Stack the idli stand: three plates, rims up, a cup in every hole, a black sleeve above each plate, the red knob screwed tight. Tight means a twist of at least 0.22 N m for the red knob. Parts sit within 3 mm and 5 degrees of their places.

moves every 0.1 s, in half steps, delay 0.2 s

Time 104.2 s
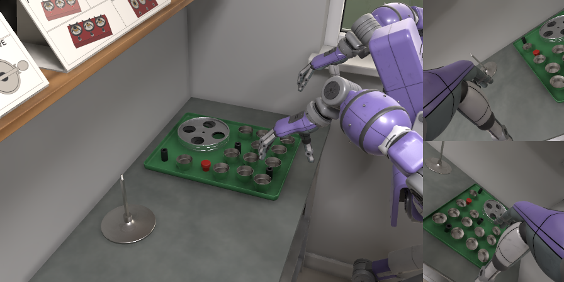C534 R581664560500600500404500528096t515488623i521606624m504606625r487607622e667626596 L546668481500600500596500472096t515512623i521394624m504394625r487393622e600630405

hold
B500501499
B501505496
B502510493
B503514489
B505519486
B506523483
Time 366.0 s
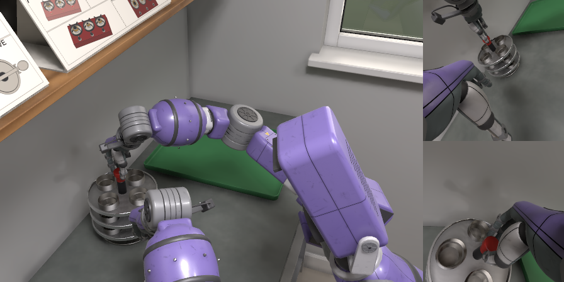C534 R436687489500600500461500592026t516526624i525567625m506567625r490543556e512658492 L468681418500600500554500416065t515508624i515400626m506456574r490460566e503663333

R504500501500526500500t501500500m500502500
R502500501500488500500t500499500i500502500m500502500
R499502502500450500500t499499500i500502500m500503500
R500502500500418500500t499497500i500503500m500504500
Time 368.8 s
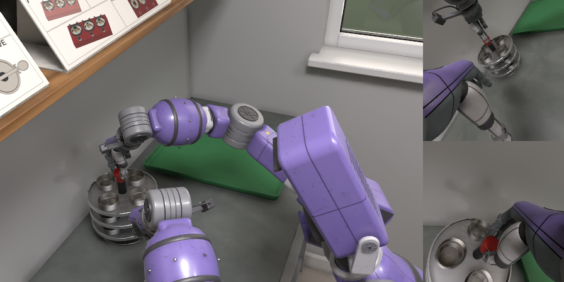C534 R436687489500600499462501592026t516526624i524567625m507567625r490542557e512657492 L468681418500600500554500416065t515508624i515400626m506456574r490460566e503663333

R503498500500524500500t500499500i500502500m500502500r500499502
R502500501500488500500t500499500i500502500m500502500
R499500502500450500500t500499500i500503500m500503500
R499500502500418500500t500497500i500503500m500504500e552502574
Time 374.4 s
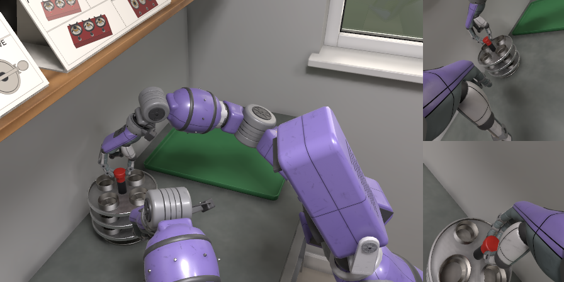C534 R436688489501600499402501519026t515527624i524568625m506569625r490540561e526664509 L468681418500600500554500416065t515508624i515400626m506456574r490460566e503663333

R500498503501608498500t500511497i499492498r500501497
R502498501501608498500
R502500501501608498500t498507499i499496499m500495499r500501498
R503500500503590500500t499504499i500498499m500498499r500501500e446488420
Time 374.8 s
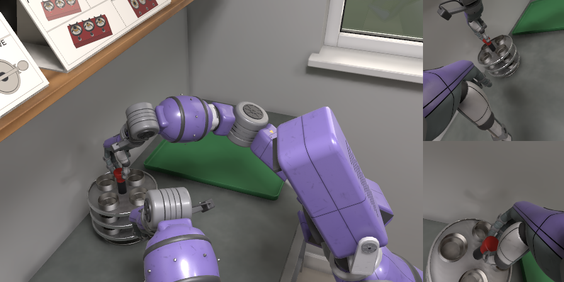C534 R436687489500600499443500582026t516527624i524568625m506567625r490541558e516658497 L468681418500600500554500416065t515508624i515400626m506456574r490460566e503663333

R503500500503562500500t500501500i500501500m500501500r500500501
R503498500500522500500t501500500i500501500m500501500r500499502
R502500501500488500500t501499500i500502500m500502500
R500500503500450500500t501498500i500502500m500503500
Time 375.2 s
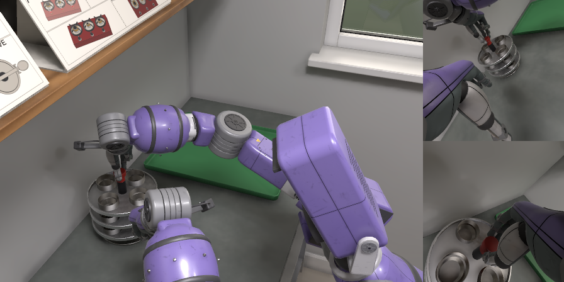C534 R436687489500600500497500600028t516525624i524568625m506568625r490542557e508657484 L468681418500600500554500416065t515508624i515400626m506456574r490460566e503663333

R499500502500418500500t500497500i500504500m500504500
R500500500500398500500t500497499e561512584
R503500500500392500500m500503500
R501500498497394500500t499498500r500499503
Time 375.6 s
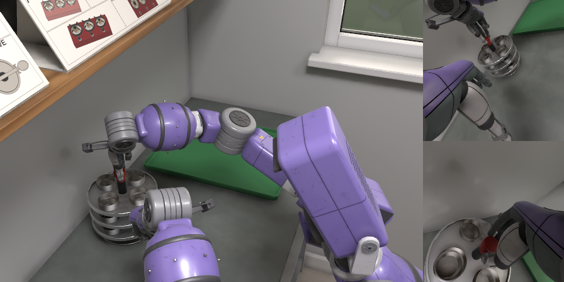C534 R436687489500600500456500590034t517522624i524572625m506571625r490541558e517658498 L468681418500600500554500416065t515508624i515400626m506456574r490460566e503663333

R498498499497394500500i500501500r500499505e551524552
R500500500499394502500t499499501r500499506
R500498500499394502500m500499500r500500505
R499498502499394502500t499505500i500496500m500495500
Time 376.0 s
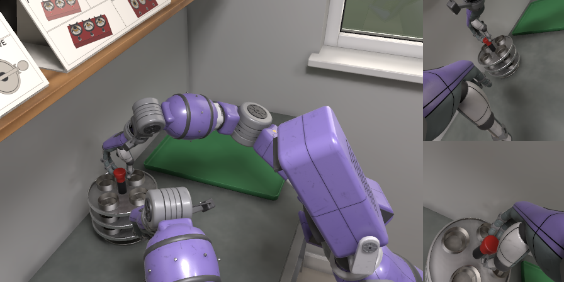C534 R437688489501600500405501532039t516520624i524573625m506574625r490540562e527664509 L468681418500600500554500416065t515508624i515400626m506456574r490460566e503663333

R499500502499394502500
R500500500499412502500t499505500i500496500m500495500
R498500499499438502500t500504500i500496500m501500500e472496478
R500500497500466500500t500501500i500499500m500499500
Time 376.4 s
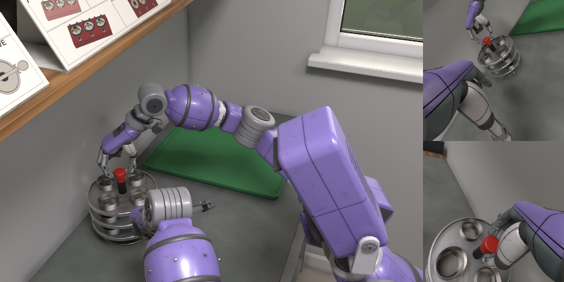C534 R437687489500600500409500458032t515524624i524571625m506570625r490540566e524668509 L468681418500600500554500416065t515508624i515400626m506456574r490460566e503663333

Rt501506499i499498500m500497499r500500498
R502500501500498500500t501511497i499496499m500494498r500500497
Rt501512497i499495499m500493498
R500500500t501513496i499493498m500491497r500500497
